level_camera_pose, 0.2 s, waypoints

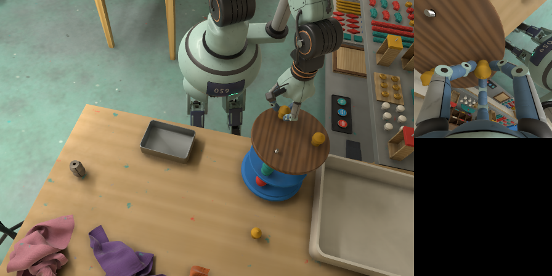R 258 677 514, 0 100 0, -7 0 100, 27, tips 0 -22 146, 19 11 146, -18 10 146. Base. Camera 962, 5 85 52, 100 -6 0
R565669379500600500493500600027t500500500i500500500m500500500 B500500500

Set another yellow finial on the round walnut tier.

R565670379500600500505500600013t500507497i492494496m509494496 B499500500
